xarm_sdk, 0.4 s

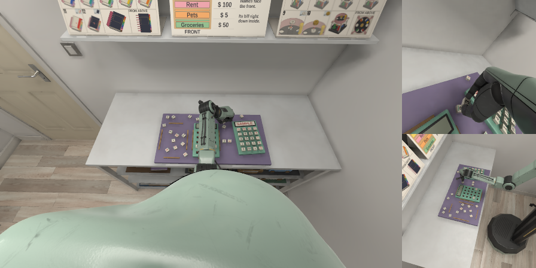R 723 72 936, 8 -5 -100, 73 -68 9, 6, tips 19 38 148, 21 73 150, 8 52 81, -14 49 72. Base. Camera 96 22 1754, 50 16 -85, 31 -95 0
arm.set_servo_cartesian([722.9, 72.3, 935.8, 174.6, -0.8, 46.9])
arm.set_gripper_position(42)
arm.move_thumb(18.8, 37.8, 148.3)
arm.move_index(21.0, 73.2, 149.8)
arm.move_middle(8.1, 52.0, 81.2)
arm.move_ring(-13.7, 49.0, 71.8)
base.move(0.0, 0.0, 0.0)

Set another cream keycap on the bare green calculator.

arm.set_servo_cartesian([628.1, 92.9, 936.2, 174.8, -0.4, 33.1])
arm.set_gripper_position(0)
arm.move_thumb(20.4, 52.5, 143.8)
arm.move_index(22.9, 59.3, 145.1)
arm.move_middle(8.2, 52.1, 77.0)
arm.move_ring(-13.7, 50.0, 68.6)
